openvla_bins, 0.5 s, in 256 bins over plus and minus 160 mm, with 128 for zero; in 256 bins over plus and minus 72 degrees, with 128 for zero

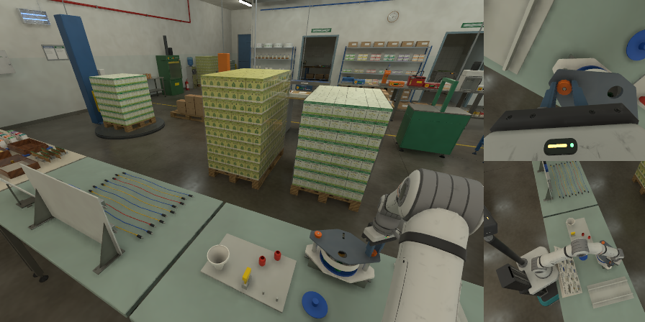R 502 348 784, 1 88 48, -97 13 -22, 28. Base. Camera 838, 0 -88 -48

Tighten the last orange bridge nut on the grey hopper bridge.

128 128 128 128 220 178 1 128 128 128
